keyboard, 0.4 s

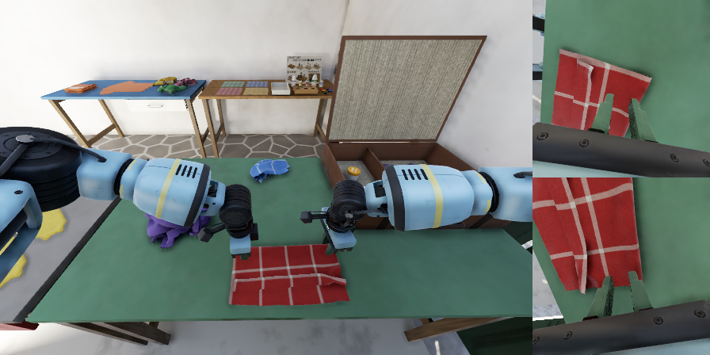R 186 512 266, 0 100 0, -12 0 99, 24. L -66 514 253, 1 100 -1, -11 1 99, 24. Base. Head 0 41. Camera 1377, 0 66 75, 100 0 0

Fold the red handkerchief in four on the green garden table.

R> a5 f35 w5 e1 L> d6 f34 w5
